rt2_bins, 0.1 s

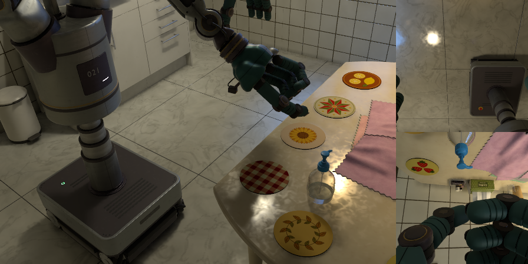R 1048 70 323, 74 20 -64, -25 97 0, 0, tips 0 0 232, 37 18 174, 0 17 173, -37 18 174. L 652 361 403, 0 0 -100, 0 -100 0, 202, tips 0 120 232, 37 -117 234, 0 -117 234, -37 -117 234. Camera 1475 -812 959, -55 59 -59, 77 64 -9

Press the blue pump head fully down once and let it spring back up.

0 128 128 128 128 128 128 255 128 128 128 128 128 128 128 128 128 128 128 128 128 128 128 128 128 128 0 128 128 128 128 128 128 128 128 128 128 128 128
